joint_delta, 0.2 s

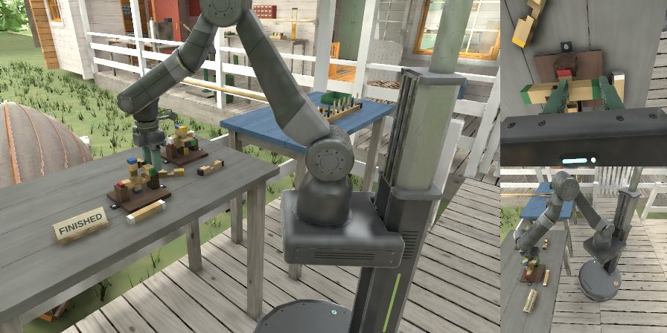R joints 8 44 80 0 57 -58, 582 -142 953, 0 0 -100, -77 64 0, 46. Torso joints 490. Base. Camera 231 778 1404, 4 -90 -44, -100 -5 0

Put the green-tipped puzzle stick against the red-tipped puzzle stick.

R500501499500500501490 B500500500
